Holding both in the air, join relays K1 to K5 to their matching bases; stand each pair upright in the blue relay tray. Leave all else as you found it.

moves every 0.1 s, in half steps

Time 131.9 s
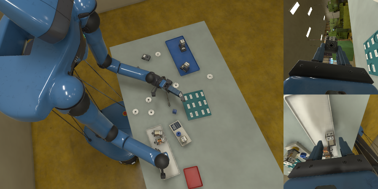C565 R497860303492597524405500468052e432806328 L533826390576484438529595510039e416807446

hold
hold
hold
R500510502
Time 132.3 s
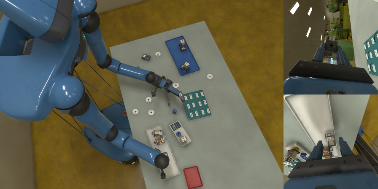C565 R497860303492597524405500468052e432806328 L533826391576484438529595510039e415807446

R500524506502498500500
R500538508 L500500500
R500544506
R498540506
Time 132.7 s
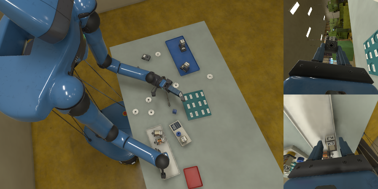C565 R497869305492596525405500468052e432806328 L533826391576484438529595510039e415807446

R498532506
R498520504
R500510502
R500504500
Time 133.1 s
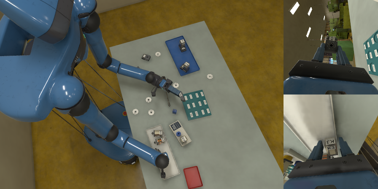C565 R497873306492596525405500468052e432806328 L533826391576484438529595510039e415807446

hold
R500500500500500500460
R500500500500500500460
R500498500500500500460
hold
R500500500500500500460
